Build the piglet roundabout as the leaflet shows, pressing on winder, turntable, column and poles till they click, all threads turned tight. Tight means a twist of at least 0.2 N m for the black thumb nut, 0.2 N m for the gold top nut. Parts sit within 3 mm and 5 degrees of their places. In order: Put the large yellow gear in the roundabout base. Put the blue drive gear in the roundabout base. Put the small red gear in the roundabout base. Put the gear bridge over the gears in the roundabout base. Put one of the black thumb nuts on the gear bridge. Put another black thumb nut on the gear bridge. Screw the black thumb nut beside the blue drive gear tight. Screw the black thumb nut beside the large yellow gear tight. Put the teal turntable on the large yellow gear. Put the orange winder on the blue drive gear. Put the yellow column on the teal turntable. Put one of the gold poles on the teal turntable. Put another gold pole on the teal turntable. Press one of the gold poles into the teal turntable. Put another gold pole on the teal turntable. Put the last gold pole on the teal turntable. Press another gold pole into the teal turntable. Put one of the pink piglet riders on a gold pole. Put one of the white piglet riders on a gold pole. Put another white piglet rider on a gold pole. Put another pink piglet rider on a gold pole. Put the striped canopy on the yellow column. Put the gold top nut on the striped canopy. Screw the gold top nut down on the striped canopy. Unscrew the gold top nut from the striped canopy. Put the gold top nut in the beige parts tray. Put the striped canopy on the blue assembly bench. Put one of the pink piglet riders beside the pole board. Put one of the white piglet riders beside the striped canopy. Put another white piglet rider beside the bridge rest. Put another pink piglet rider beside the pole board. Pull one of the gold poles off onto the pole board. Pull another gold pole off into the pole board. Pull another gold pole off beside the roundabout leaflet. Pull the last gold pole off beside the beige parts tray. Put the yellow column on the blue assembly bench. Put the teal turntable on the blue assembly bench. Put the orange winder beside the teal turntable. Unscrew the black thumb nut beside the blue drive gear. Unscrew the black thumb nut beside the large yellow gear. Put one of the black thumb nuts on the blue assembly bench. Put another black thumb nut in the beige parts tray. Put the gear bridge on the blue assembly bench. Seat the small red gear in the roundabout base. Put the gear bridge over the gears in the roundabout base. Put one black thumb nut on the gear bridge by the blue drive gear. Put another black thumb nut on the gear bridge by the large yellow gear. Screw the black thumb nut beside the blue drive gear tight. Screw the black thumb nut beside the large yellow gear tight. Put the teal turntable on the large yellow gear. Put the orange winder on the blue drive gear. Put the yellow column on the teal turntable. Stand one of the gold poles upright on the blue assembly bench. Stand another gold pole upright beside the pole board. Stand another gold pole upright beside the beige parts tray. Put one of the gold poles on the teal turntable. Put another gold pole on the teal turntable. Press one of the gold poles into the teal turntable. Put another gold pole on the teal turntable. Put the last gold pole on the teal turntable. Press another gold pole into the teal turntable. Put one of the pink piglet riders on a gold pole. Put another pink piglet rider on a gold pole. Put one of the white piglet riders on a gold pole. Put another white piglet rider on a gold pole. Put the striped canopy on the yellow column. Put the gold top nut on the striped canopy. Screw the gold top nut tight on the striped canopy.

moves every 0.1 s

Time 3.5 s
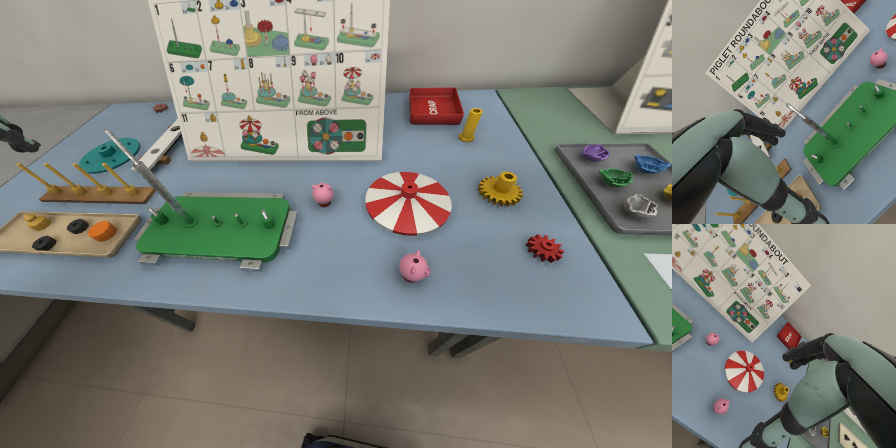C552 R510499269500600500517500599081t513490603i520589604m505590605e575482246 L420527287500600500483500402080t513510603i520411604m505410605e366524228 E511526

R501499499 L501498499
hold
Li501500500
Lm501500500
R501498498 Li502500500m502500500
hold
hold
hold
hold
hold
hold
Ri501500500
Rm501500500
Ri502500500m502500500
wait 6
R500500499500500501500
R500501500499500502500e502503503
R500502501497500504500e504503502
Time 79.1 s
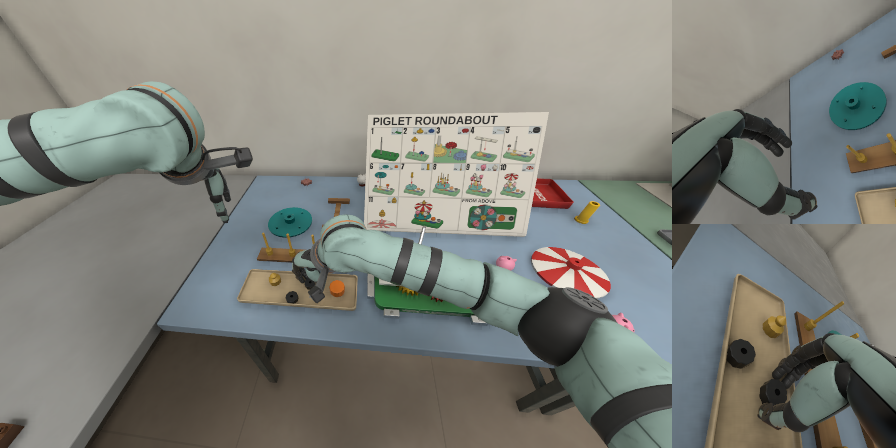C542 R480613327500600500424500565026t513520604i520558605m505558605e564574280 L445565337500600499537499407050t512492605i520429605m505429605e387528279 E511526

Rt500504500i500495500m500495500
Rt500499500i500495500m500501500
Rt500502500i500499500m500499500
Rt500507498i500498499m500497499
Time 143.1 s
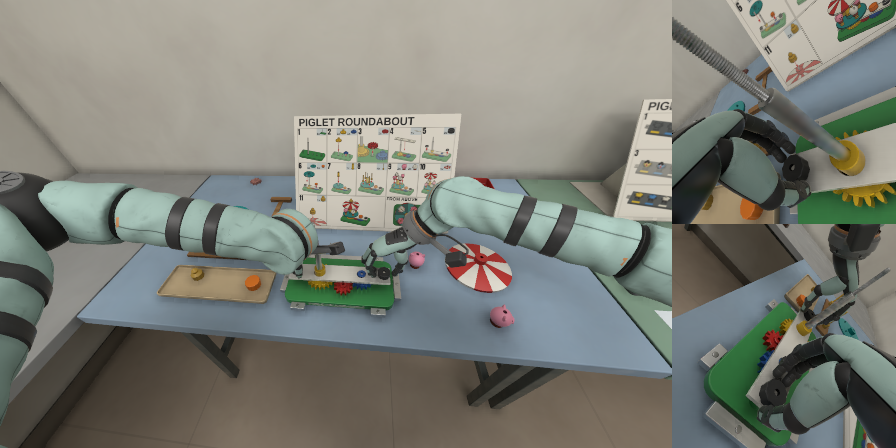C542 R520604326500600500401500514031t512518604i520561605m505561605e595554274 L473604331500600500538500407030t513482604i520439605m506439605e410537299 E511526

R500498499 L501499499
Rm500495500 Lt500496500i500505500m500505500
Rt500499500i500496500m500497500 Lt500496500i500504500m500504500
R500499499500511500500t500503499i499500500m500499499 L500499499500510500500t500499500i499501500m500501500
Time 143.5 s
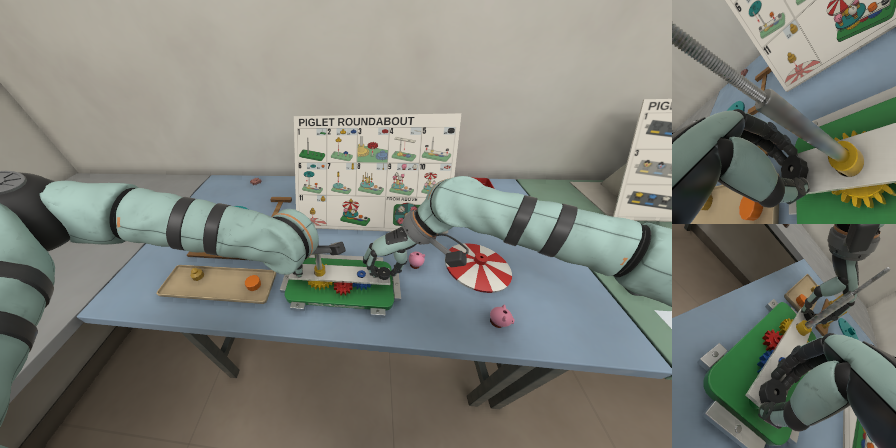C542 R520604326500600500401500514023t512520605i520557605m505556606e595554274 L473604331500600500538500407022t513479604i521444605m506443605e411537299 E511526

R500499499500532499500t501507499i499499500m500497499 L500499499500532500500t500494499i499503499m500503499
R500498499500547499500t501510498i499499499m500497498 L500499498500547500500t501489497i499505498m499505498e461511480
R500498498500550500500t502510498i500497499m500496498 L499498498500551500500t501487496i499506498m499506497
R500498497500550500500t502510497i500495499m500495498 L499498499500550499500i499507498m500508497
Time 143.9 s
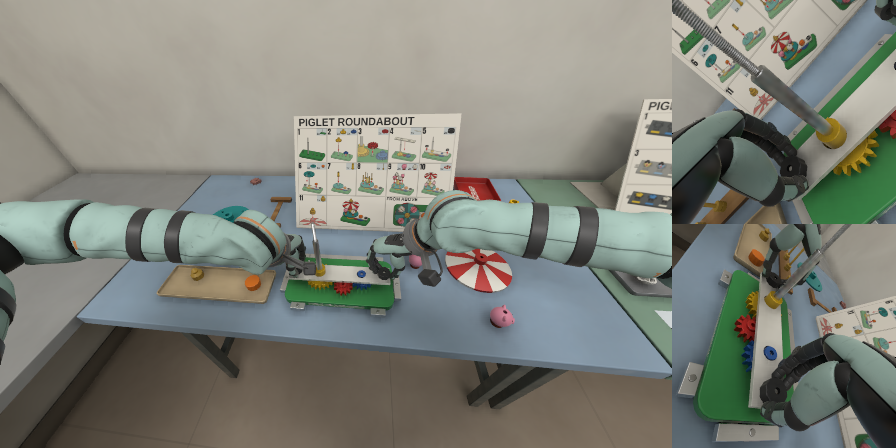C542 R520604326501600499427502568021t511523604i520557605m505555605e598544272 L473604331499600499478499402020t514477604i520444605m505444605e397540292 E511526

R499498498501550500500t503511497 L499499499500550499500t499489497
R499497499501549500500m500494498 L499498499500550499500
R499497499501548500500t503512497i499494498m500493498 L500498499500548499500m500507498
R499498499501547499500 L500498500500546499500
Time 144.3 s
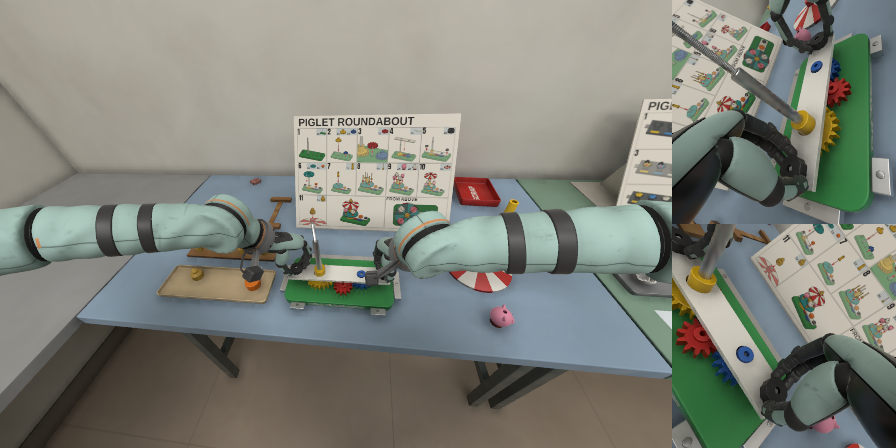C542 R520604326499600499492501600020t512523604i520556605m506555605e589538276 L473604331499600499417498444020t513477604i520445605m505444605e390540286 E511526

R499497499501533499500t503512497 L500497500500533498500e501514503
R499497499501514499500 L501498500500514498500
R500497499 L501498499
hold
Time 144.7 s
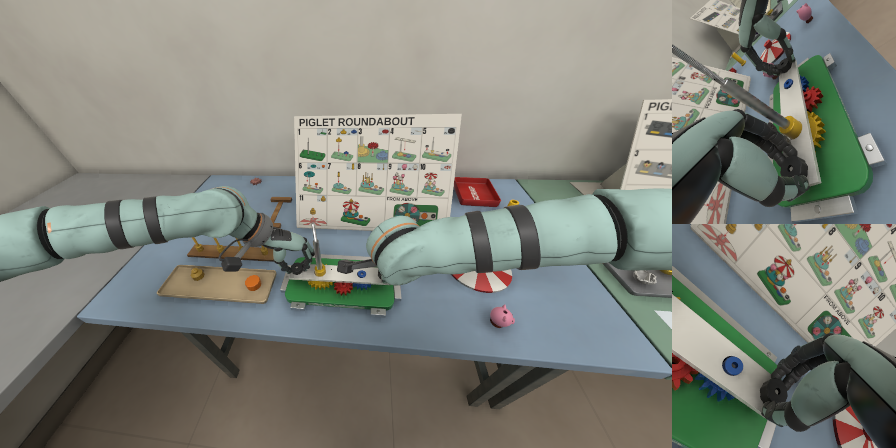C542 R520604326500600500522500597020t511523604i520556604m506555605e582535279 L473604331500600500404500470019t514477604i520445605m505445605e390544287 E511526

Rt504511497i499495499m499494498 Lt498489497i499505499m500505498
R499497499500498500500t502505499i500498500m500498499 L500498499500498500500t499495499i500502500m500502499
R499497499500495500500t499500500i500501500m500501500 L500498499500495500500t500501500i500499500m500499500
R500498499500481500500t500499500 L500498499500481501500
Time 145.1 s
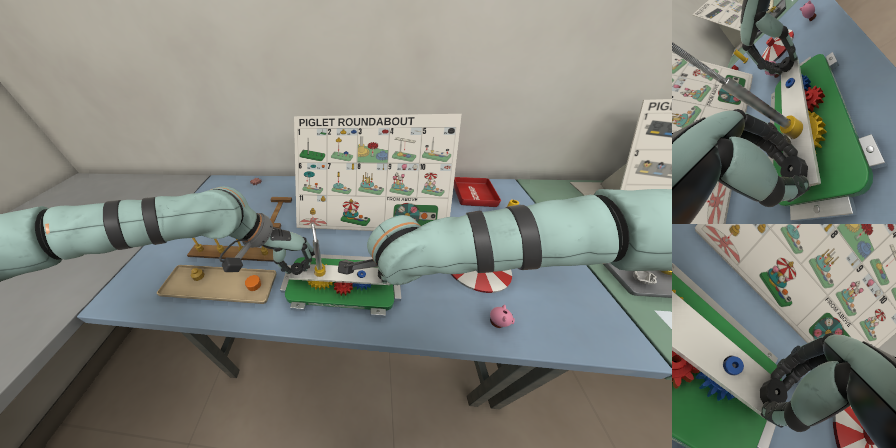C542 R520604326500600500519500598021t511522604i520556605m505556605e583536279 L473604331500600500406500467021t514478604i520444605m505444605e390543286 E511526

R500498499500464500500t500498500i500502500m500502500 L500499499500464501500t500502500i500498500m500499500
R501498499500454500500t500498500i500503500m500502500 L501499498500454500500t500502500i500498500m500498500
R501499499500449500500t500498500i500503500m500503500 L501498498501449500500t500503500i500498500m500497500
R501499499500448501500t500498500i500501500 L501497500501448500500
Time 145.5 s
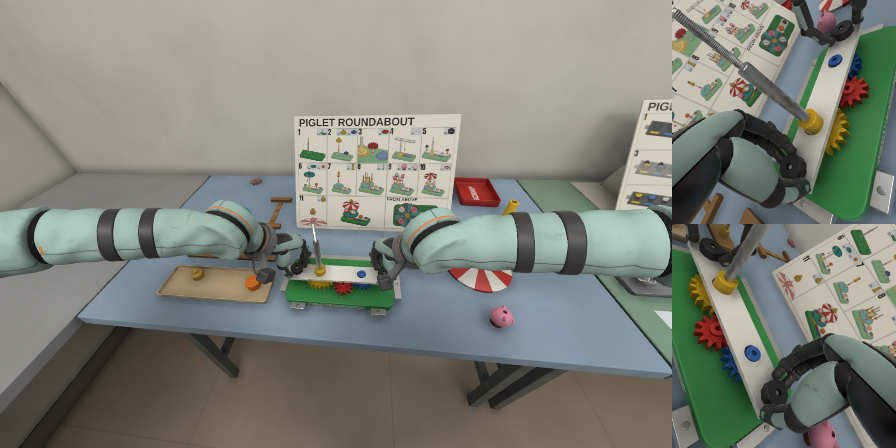C542 R520604326501600499456501590026t511520604i520559605m505559605e595541274 L473604331500600499445499417026t514480604i520441605m505440606e392541288 E511526

R502498500500449501500m500502500 L501498500501449500500
R502498501500449501500t501499500i500501500 L501498499501449501500i500499500
R500498500500449501500 L501498499501448501500t499501500
R499498499500458502500i500502501 L501498499501458501500i500499500m500499500
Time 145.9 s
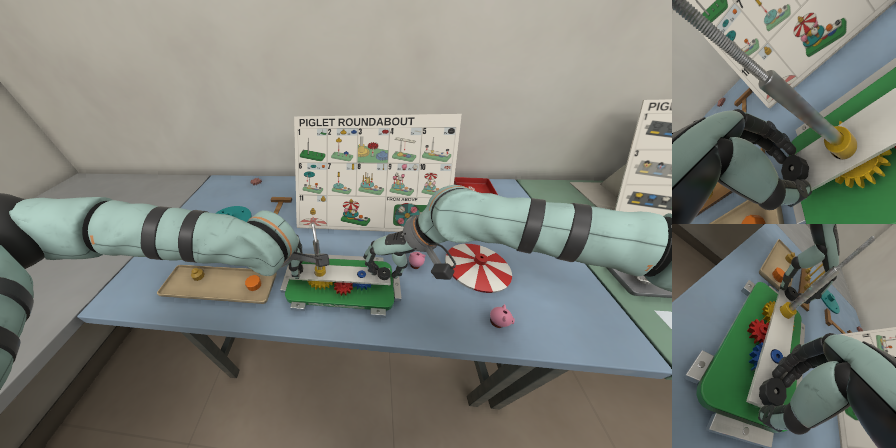C542 R520604326502600500406502533029t512518604i520560605m505561605e596549273 L473604331501600500520499402029t514482604i520440605m505440605e405540297 E511526

R499498498500477502500t501499500 L500498498500479502500
L500498498500494502500i500499500
L500498498
hold
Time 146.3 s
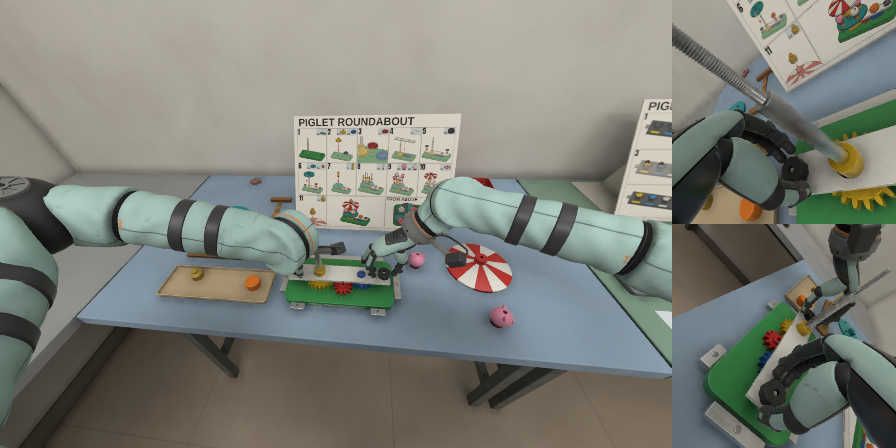C542 R520604326500600500401500513031t512518604i520561606m505561605e595553274 L473604331500600501538501408030t513482604i520439605m505439605e411539299 E511526

hold
hold
L500499499
L500499498
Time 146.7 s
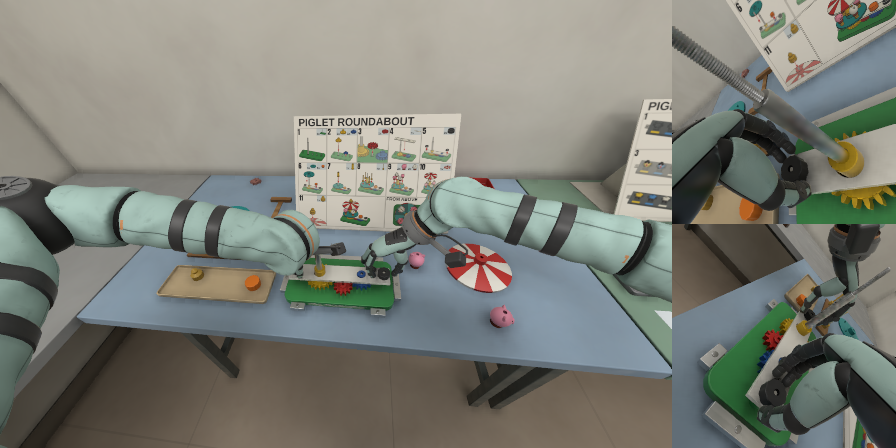C542 R520604326500600500401500514031t512518604i520561606m505561605e594553274 L473604331500600500538500408030t513482604i520439605m505439605e411539299 E511526

L500499498
hold
hold
Rt500505500i500494500m500495500 L500498499499500499500t500496500i500505500m500505500
L499497499
